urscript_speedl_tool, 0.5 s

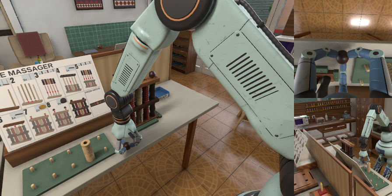R -99 515 435, 1 100 -1, -99 1 -14, 26, tips 0 -22 132, 18 10 131, -17 10 132. Base. Camera 1360, -1 53 85, 100 2 0

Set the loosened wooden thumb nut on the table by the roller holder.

speedl(in_tool([0.000, -0.001, 0.028, 0.00, 0.00, 0.00]), a=5)
rq_move(235)
set_thumb([0.000, 0.000, 0.000])
set_index([0.000, 0.000, 0.000])
set_middle([0.000, 0.000, 0.000])
set_base([0.000, 0.000, 0.000])
